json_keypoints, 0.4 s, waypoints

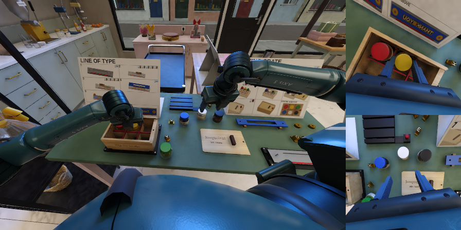R 395 -291 148, 30 -6 -95, -18 -98 0, 62. L 484 35 70, 39 -4 -92, -14 -99 -1, 43. Base. Head -19 46. Camera 106 -26 477, 66 -23 -72, -32 -95 0
{"right": {"points": [359.3, -283.9, 262.2, 402.4, -250.8, 147.7, 387.8, -331.2, 148.1]}, "left": {"points": [436.8, 40.5, 180.0, 479.6, 4.0, 69.4, 488.1, 66.3, 70.0]}, "base": [0.0, 0.0, 0.000], "head": [-0.329, 0.799]}

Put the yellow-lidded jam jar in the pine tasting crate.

{"right": {"points": [362.0, -281.1, 260.5, 404.9, -247.6, 146.0, 391.0, -328.1, 146.4]}, "left": {"points": [436.4, 40.5, 177.3, 478.9, -1.0, 66.8, 488.8, 71.2, 67.5]}}
